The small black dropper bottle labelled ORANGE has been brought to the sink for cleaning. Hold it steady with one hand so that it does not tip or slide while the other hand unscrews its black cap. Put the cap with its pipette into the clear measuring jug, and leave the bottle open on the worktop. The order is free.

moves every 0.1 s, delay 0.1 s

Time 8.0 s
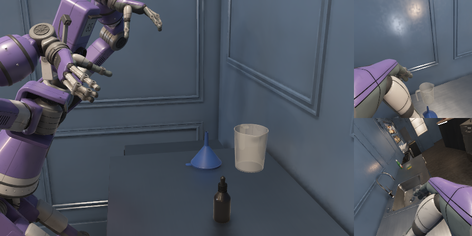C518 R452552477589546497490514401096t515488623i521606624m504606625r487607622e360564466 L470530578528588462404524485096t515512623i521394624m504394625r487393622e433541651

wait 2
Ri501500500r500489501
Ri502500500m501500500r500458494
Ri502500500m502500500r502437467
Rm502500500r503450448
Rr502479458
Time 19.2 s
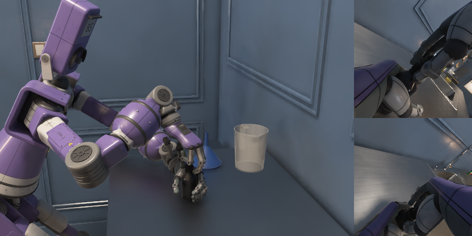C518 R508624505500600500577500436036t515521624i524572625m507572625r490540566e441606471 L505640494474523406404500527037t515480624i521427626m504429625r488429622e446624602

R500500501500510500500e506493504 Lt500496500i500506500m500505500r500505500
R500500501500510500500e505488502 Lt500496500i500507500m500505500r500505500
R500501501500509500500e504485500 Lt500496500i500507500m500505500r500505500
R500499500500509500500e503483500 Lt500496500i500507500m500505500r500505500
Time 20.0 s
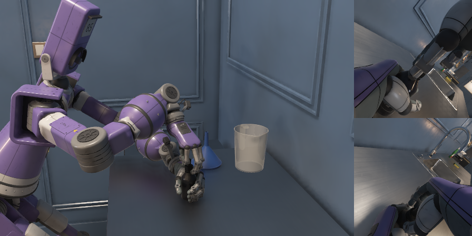C518 R508624505500600500556500417036t515521624i524572625m507572625r490540566e445596473 L505640494474523406404500527015t515471624i521440625m504442626r488441622e446624602

R500500501500509500500e504486504 Li500499501m500506500r500505500
R501499501500509500500e504485504 Lt501492499i500502500m500502499r500502500
R500501501500507500500 L500503500t502477493i499511496m500505497r500501500
R500500500500506500500e502491502 L500505500t500495500i500501500m500502500r500502500
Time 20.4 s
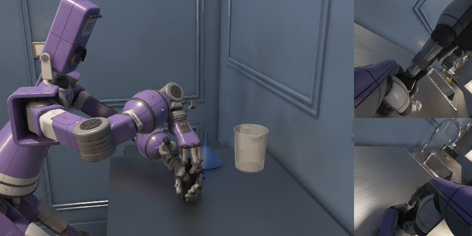C518 R508624505500600500544500410036t515521624i524572625m507572625r490540566e446589474 L505640494474523406404500527013t515471624i521439626m504448625r488447622e445624601

R500499500500505500500 L500504500t500495499i500505499m500503500
R501500500500503500500 L501506500t501483494i500512496m500505498r501504498e500500499
Re500497501 Lt503467483i499522490m501509494r501506497e500499499
Lt502470484i499518491
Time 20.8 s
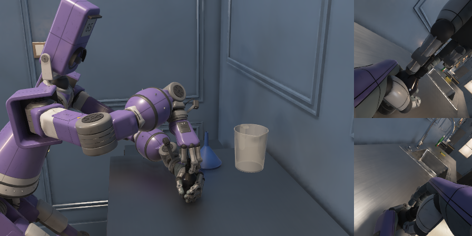C518 R508624505500600500537500407036t515521624i524572625m507572625r490540566e447587475 L505640494474523406404501527001t517464623i521444624m504452624r488448622e445624601

Lt501475488i499514494m500503498
Lt500477490i499513495
R500500500 Lt500478490
hold
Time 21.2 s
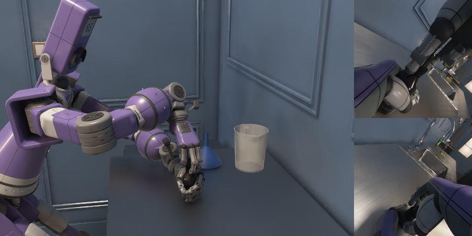C518 R508624505500600500537500407036t515521624i524572625m507572625r490540566e447586475 L505641494474523406404501527000t518458620i519447622m505457620r488451620e446623601

Rt500504500i500495500m499495500
hold
Rt500504500i500495500m500495500 Lt499478490m500502499
Rt500503500i500495500m500495500
